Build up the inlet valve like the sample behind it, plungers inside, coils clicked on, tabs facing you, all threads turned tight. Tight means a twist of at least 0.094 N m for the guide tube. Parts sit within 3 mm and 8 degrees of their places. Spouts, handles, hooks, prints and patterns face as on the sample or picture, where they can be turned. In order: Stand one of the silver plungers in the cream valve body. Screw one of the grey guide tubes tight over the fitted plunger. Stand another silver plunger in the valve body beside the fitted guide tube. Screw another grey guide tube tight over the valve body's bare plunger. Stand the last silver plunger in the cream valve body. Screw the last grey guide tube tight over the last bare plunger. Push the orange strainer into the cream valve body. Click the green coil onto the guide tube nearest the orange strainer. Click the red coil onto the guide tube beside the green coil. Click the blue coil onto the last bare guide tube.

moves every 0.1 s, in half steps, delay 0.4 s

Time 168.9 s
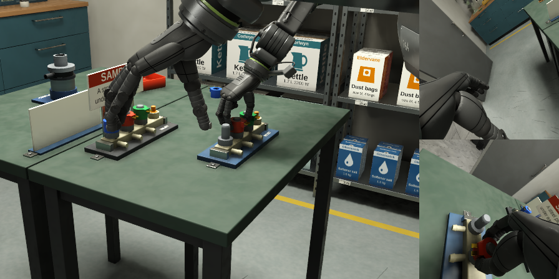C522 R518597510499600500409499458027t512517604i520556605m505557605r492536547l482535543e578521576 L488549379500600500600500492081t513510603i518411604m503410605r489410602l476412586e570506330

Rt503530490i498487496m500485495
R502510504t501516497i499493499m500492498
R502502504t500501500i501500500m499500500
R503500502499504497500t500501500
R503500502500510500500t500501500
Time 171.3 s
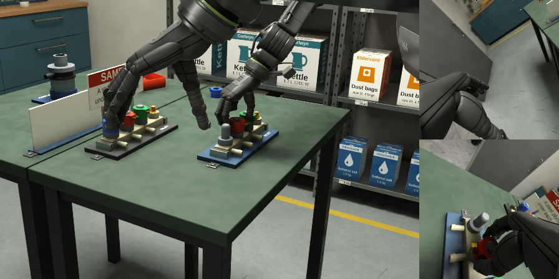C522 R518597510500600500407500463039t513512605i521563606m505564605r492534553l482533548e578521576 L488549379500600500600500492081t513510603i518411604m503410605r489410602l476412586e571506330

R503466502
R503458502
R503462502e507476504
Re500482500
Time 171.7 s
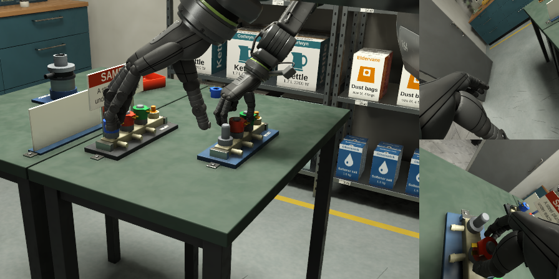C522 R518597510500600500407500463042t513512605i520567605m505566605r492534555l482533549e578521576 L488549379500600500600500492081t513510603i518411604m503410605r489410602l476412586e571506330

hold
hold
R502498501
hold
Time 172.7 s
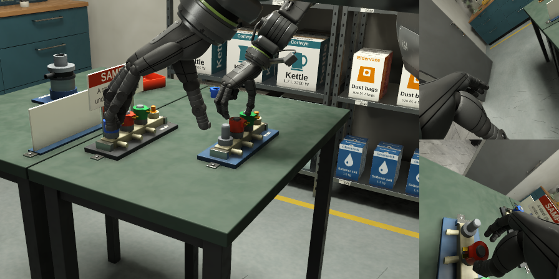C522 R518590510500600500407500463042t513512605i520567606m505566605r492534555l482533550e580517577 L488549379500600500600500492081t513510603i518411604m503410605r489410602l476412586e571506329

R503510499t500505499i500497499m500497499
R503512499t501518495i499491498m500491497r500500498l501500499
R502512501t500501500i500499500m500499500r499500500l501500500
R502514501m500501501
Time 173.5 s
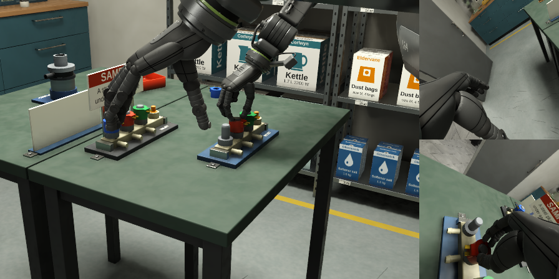C522 R519592510500600500407500463018t513524604i519556605m505554604r492534555l482533549e579518577 L488549379500600500600500492081t513510603i518411604m503410605r489410602l476412586e571506330

Ri501503501m501507503
Rt500496501
Ri501504501m501508503
Rt500495501m501509503
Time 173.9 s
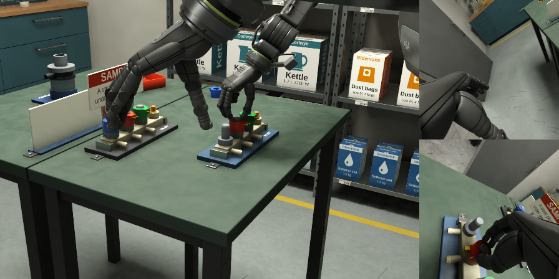C522 R519592510499600500407499463019t512523604i519555605m505553604r492534555l482533550e579518576 L489549379500600500600500492081t513510603i518411604m503410605r489410602l476412586e570506330

Rm501510504
R502522501t500491501i502508501m501513504
R502508501t500487501i502512501m501518503
R502492501t500486501i502513501m501520503
R502482501t500484501i500506500m501521503
R502474501t500493501i499498500m500519504
R504476501t500503500m499496500
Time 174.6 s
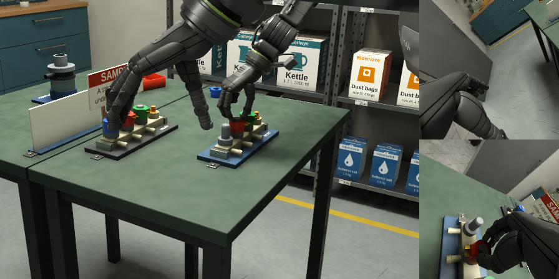C522 R519593510500600500407500463022t513523604i521561605m505554603r492534555l482533550e579519576 L489549379500600500600500492081t513510603i518411604m503410605r489410602l476412586e570506330

Rt500506500i499496500m499490499
Rt500506499m500489498
Rm500494499
hold
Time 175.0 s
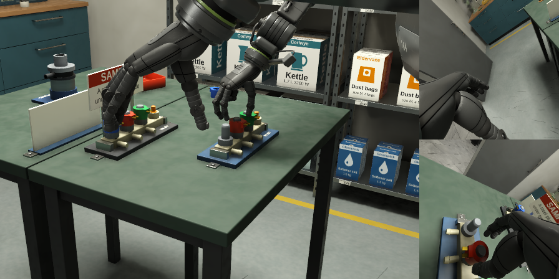C522 R518590510501600500407501463047t513510605i521565606m506575607r492534555l482533550e580517577 L488549379500600500600500492081t513510603i518411604m503410605r489410602l476412586e571506329

hold
R502490504500512500500t500496500i500503500m500503500
R502482508500524500500t500491501i500509500m500509500
R500480522500536500500t500488501i500512500m500512500
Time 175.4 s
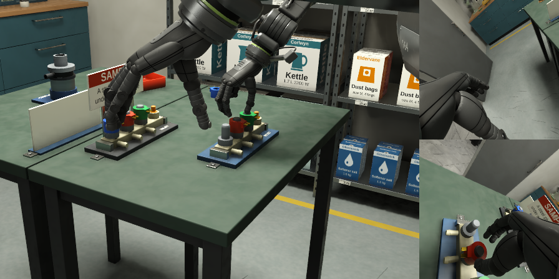C522 R519589511501600500407500463034t513516604i520563606m505563605r492534555l482533550e580517577 L488549379500600500600500492081t513510603i518411604m503410605r489410602l476412586e571506330

R499486538500544500500t500491500
R497494558502550501500
R496502574502552501500
R495506586502554501500t500499500
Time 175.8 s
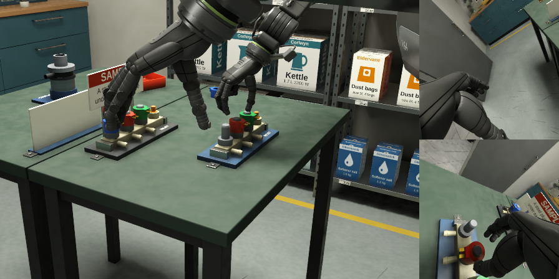C522 R519587512501600500404501472049t513509605i520570606m505570606r492534555l482533550e581517577 L488549379500600500600500492081t513510603i518411604m503410605r489410602l476412586e571506329

R496508591500554500500
R494510595500554500500
R494512595500554500500e522496507
R494512595502554501500e518500502
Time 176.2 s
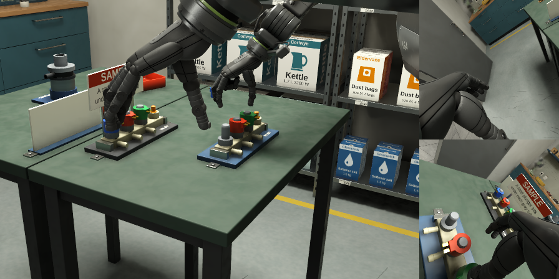C522 R517587522500600500400500499058t512504604i520575606m505575605r492534555l482533550e585518579 L488549379500600500600500492081t513510603i518411604m503410605r489410602l476412586e571506329

R494512595502554501500e514496505
R494512595502554501500e511500502
R495514593502552501500
R495514593500552500500
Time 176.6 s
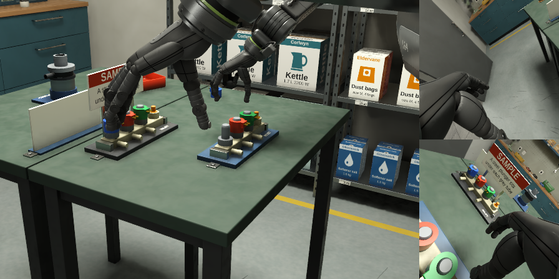C522 R516589537500600499404501528059t512503605i520575606m505575605r492534555l482533550e590518580 L488549379500600500600500492081t513510603i518411604m503410605r489410602l476412586e571506329

R495514593501552498500
R494512595501554498500
R494512595503554499500
R494512595502554501500
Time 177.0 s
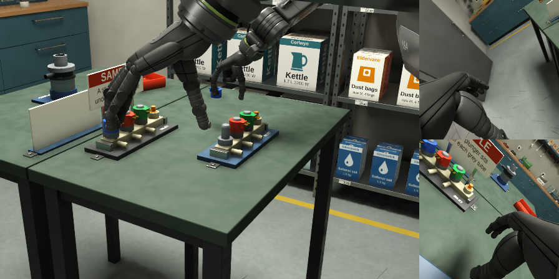C522 R515591551500600499416500554059t512503605i520575606m505575605r492534555l482533550e592519580 L488549379500600500600500492081t513510603i518411604m503410605r489410602l476412586e571506330

R495512593502554501500
R495512593502554501500
R495510593502554501500
R495512593502552501500
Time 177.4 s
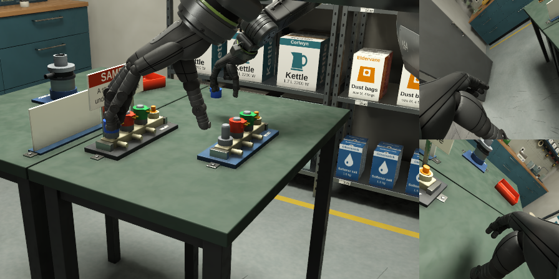C522 R513593566501600499435501576059t512503605i520575606m505575605r492534555l482533550e591519580 L488549379500600500600500492081t513510603i518411604m503410605r489410602l476412586e571506329

R495512593500552500500e461500490
R493512592500552500500
R492510594502554501500
R493510592503554499500
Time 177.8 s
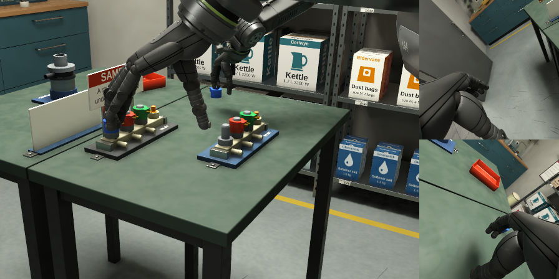C522 R512595581500600499460501592059t512503605i520575606m505575605r492534555l482533550e588520579 L488549379500600500600500492081t513510603i518411604m503410605r489410602l476412586e571506329

R493512592503554499500
R494512590502554501500
R497514587502554501500
R496514577502552501500
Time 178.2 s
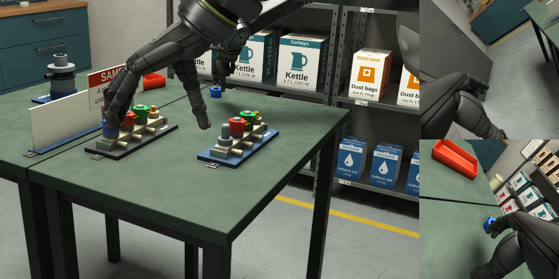C522 R510598596500600499488501599059t512503605i520575606m505575605r492534555l482533550e582520578 L488549379500600500600500492081t513510603i518411604m503410605r489410602l476412586e571506329

R497514565503552499500
R497514551501548498500
R498514535500542500500
R501510520502528501500
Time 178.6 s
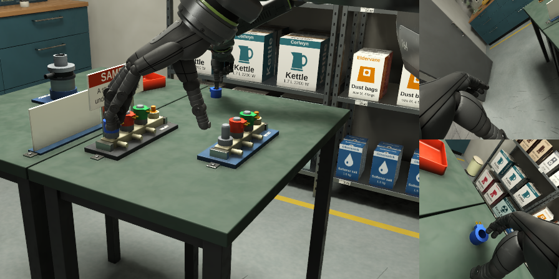C522 R509600610500600499517501598059t512503605i520575606m505575605r492534555l482533550e573524574 L488549379500600500600500492081t513510603i518411604m503410605r489410602l476412586e571506329

hold
hold
R503500499
hold
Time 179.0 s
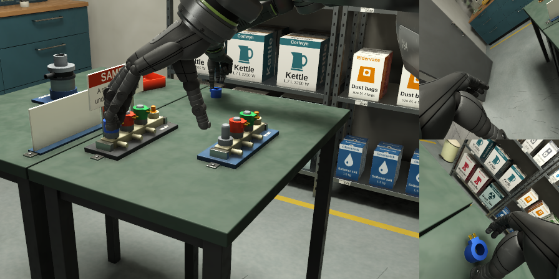C522 R508602617500600499540501592059t512503605i520575606m505575605r492534555l482533550e564529567 L488549379500600500600500492081t513510603i518411604m503410605r489410602l476412586e571506329

R501500498500500500500
hold
R503498499
R503500499t500502500i500498500m500497500
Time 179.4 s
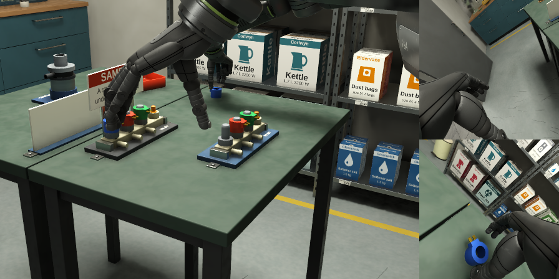C522 R508603617500600500542500591059t512503605i520575606m505575605r492534555l482533550e563530566 L488549379500600500600500492081t513510603i518411604m503410605r489410602l476412586e571506329

R506514499t500507500i500493500m500492500
R506530499t500511500i500489500m500488500
R504532498t500511500i500489500m500488500
R503524499t500510500i500489500m500489500
R501514498t500509500i500494500m500494500
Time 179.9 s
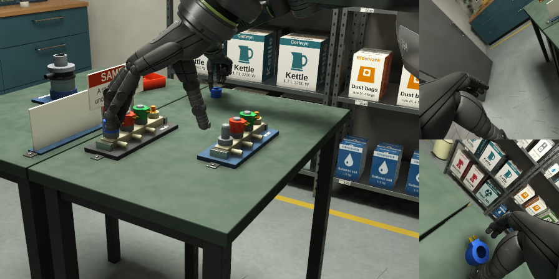C522 R508603618500600500542500591057t512504605i520574606m505574605r492534555l482533550e563530566 L488549379500600500600500492081t513510603i518411604m503410605r489410602l476412586e571506329

Rt500503500i500495500m500496500
Rt501507498i499496499m500496498
Rt502523493i499488496m499487495r500500498l500500498
Rt504537484i498482493m499481491
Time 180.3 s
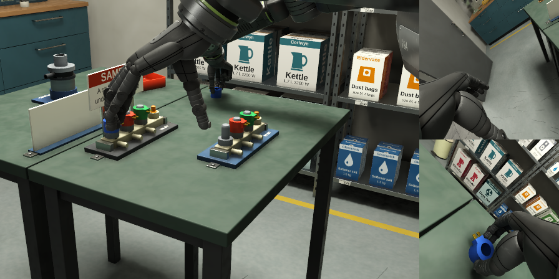C522 R508607618500600500542500591032t512516605i520561606m505560606r492534555l482533550e561533564 L488549379500600500600500492081t513510603i518411604m503410605r489410602l476412586e571506329

R503498499500498500500t504539482i498481493m499480491r500500497l501500498
R503490499500490500500t503534487i498483495m500482493l501501498
R504480498500478500500t502529490i498486496m500484495r500500498
R504474491500464500500t502526491i498487496m500485495r500500498l500500498e542456538
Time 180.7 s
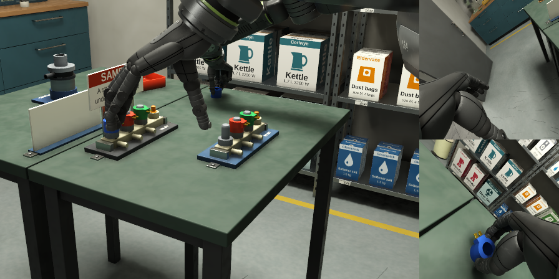C522 R508608617500600500542500591028t513518604i520558605m505558605r492534555l482533549e561533564 L488549379500600500600500492081t513510603i518411604m503410605r489410602l476412586e571506329

R503470481500454500500t502520494i498491497m500489496r500500498l500500498e550454544
R504474469500450500500t501515496i499493498m500491497r500500498
R505476457500448500500t501510498i499495499m500493498r500500498l500500498
R504478445500448500500t500509498i499496499m500494498r500500498
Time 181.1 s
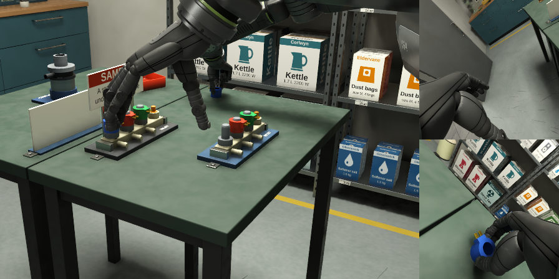C522 R508607617500600500536500593027t512518604i520557605m505558605r492534552l483534547e565530567 L488549379500600500600500492081t513510603i518411604m503410605r489410602l476412586e571506329

R504478437497448501500t501512498i499495499m500493498l500501498
R503480432497448501500t501519495i499492498m500490496r500501499l500501499
R504482430497448501500t503529490i499487496m499486494
R503482427499448502500t503533488i498485495m499483493
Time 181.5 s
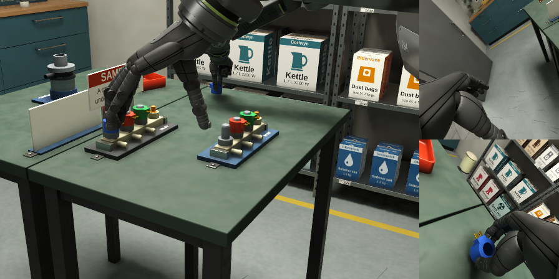C522 R509603613500600501510499599028t513517604i520557605m505558605r492534550l482533545e574524574 L488549379500600500600500492081t513510603i518411604m503410605r489410602l476412586e571506329

R503484427500446500500t503534487i498484495r499501499l500501499
R503484427500446500500t503533488
R503486427500446500500t503531489i498485496
R503486427500448500500t502527491i498488497m500486495r500501499
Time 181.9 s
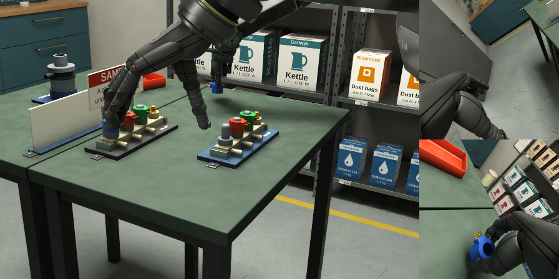C522 R509600603500600500482500598027t513518604i520557605m505558605r492535548l482534543e583521578 L488549379500600500600500492081t513510603i518411604m503410605r489410602l476412586e571506329

R503486427497448501500t502520495i498491498m500489497
R503486427497448501500t501515496i499493498m500491497
R504486430497448501500t501511498i499495499m500493498
R505484428500448500500t500508498i500496499m500494498
